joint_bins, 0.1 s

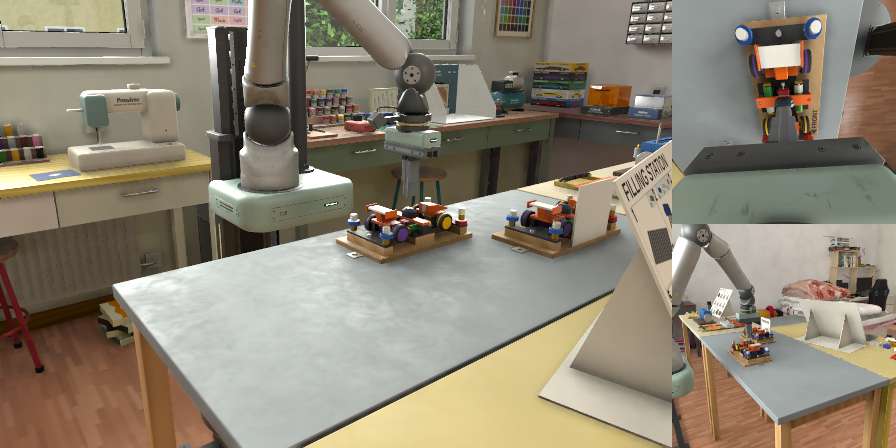R joints 31 23 53 121 -25 47 -54, 439 98 110, 0 0 -100, -100 -2 0, 0. Torso joints 463. Camera 1189 -623 373, -77 56 -31, 58 81 0

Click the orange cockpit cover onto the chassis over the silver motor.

134 121 133 124 137 137 120 93 128
